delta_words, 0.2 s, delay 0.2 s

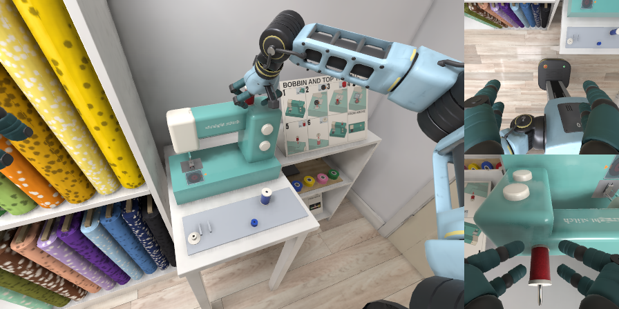R 57 271 533, -17 85 50, -95 0 -31, 40, tips 19 -28 112, 19 28 112, -19 28 113, -19 -28 112. L -242 93 99, 0 100 0, 95 0 31, 112, tips 19 66 131, 19 -66 131, -19 -66 131, -19 66 131. Base. Head -18 42. Camera 560, 0 67 74, 100 0 0

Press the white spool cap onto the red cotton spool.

R left 20 down 24 near 92 ccw 1 close 16t500507497i500494497m500494497r500506497 L right 1 near 1 B500500500 E500500
